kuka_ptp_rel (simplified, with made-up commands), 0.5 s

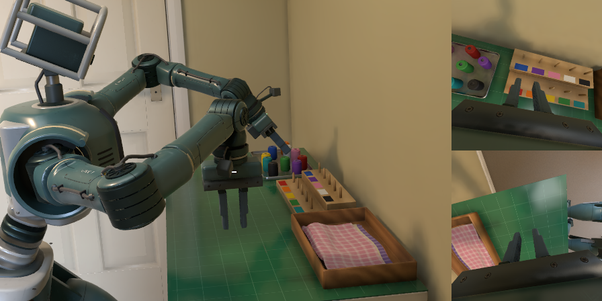R joints 101 63 -85 119 -78 101 -32, 380 -260 133, 0 0 -100, -100 1 0, 24. L joints 122 53 -124 102 76 -53 -124, 585 281 127, 61 0 -79, 1 -100 1, 24. Torso joints 252. Base. Camera 263 -1430 582, 9 96 -25, 99 -11 -6

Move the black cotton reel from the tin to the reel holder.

R: PTP_REL {A1 -0.04, A2 0.10, A3 -0.01, A4 -0.02, A5 -0.02, A6 -0.04, A7 -0.12}
L: PTP_REL {A1 0.00, A2 -0.10, A3 0.01, A4 -0.01, A5 -0.01, A6 -0.05, A7 0.06}
SET_base({forward 2.3, left 75.2, turn_left 0.00})
